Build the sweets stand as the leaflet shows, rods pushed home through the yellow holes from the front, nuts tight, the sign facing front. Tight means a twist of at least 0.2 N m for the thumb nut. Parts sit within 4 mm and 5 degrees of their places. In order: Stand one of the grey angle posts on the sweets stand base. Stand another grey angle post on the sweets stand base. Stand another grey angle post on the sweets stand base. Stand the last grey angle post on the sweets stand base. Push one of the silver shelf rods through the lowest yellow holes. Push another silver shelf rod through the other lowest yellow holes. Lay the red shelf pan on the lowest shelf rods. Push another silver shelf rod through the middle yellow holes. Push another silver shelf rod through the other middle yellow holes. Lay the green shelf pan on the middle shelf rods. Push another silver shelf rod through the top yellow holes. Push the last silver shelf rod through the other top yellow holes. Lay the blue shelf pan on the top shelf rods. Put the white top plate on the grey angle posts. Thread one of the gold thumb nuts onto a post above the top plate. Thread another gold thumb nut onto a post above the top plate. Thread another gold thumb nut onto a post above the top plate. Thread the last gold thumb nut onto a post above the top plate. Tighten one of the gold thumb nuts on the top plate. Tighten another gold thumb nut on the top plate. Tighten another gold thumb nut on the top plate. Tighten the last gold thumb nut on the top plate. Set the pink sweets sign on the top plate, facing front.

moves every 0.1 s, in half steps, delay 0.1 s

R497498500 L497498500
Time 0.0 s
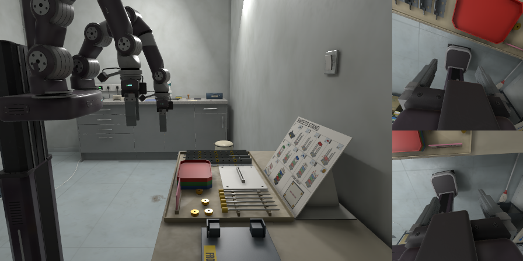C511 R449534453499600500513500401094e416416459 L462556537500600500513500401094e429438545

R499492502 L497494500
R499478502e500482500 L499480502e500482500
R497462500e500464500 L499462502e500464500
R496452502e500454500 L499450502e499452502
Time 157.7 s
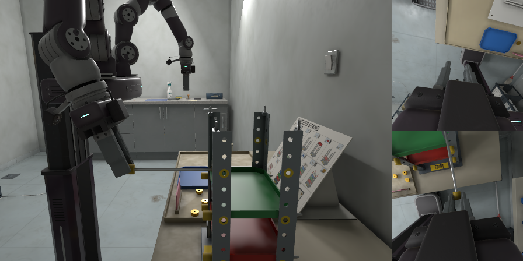C511 R470542363536593500500500400017e440429399 L487516592500600500500500400034e448404573

R590498502500500497500
R585498501
R571496502
R556496502
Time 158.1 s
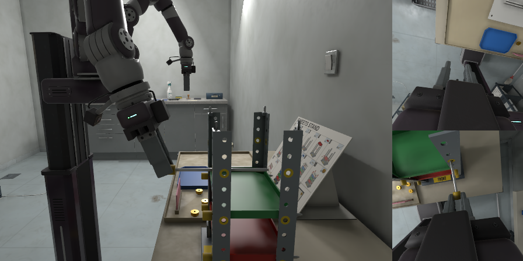C511 R489542363536593501500501400017e450433401 L487516592500600500500500400034e448404573

R536496501
R522496502
R517496501
R514498502
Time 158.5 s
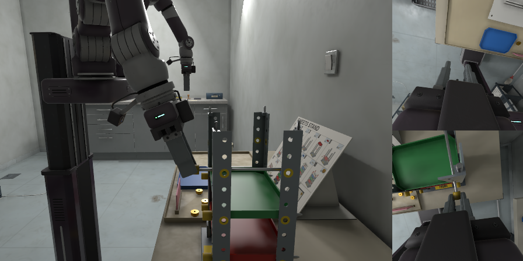C511 R496542363537593500500500400017e454434402 L487516592500600500500500400034e448404573

R509498502
hold
hold
hold
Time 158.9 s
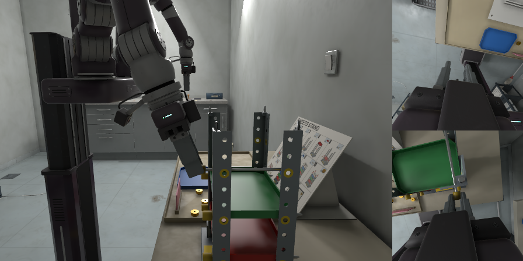C511 R498542363537593500500500400017e455435402 L487516592500600500500500400034e448404573

R503496503
R512496502
R516498503
R516498503
R514496502
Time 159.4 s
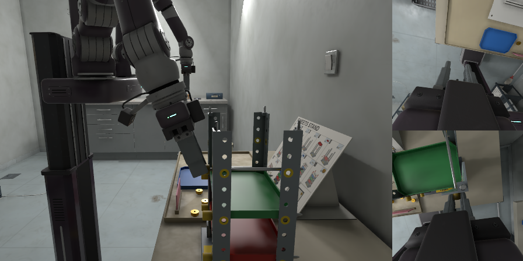C511 R501542363537593500500500400017e456436402 L487516592500600500500500400034e448404573

R514496502
hold
hold
hold
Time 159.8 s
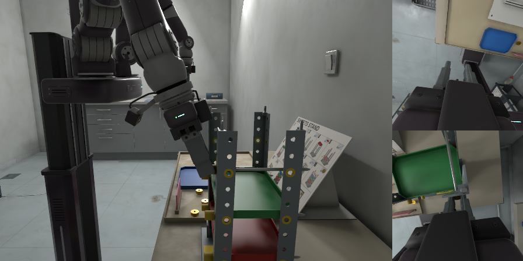C511 R503542363537593500500500400017e457437402 L487516592500600500500500400034e448404573

hold
R499496502
R494496501
R492496501
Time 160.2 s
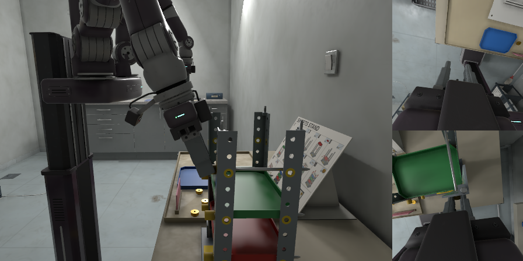C511 R503542363537593500500500400017e457436402 L487516592500600500500500400034e448404573

R490498502500500500515
hold
hold
hold
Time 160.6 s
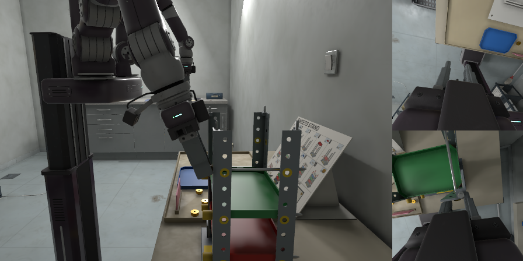C511 R502542363537593500500500400032e457436402 L487516592500600500500500400034e448404573

R493496502
R475488502
R453480503498500499495
R432474516
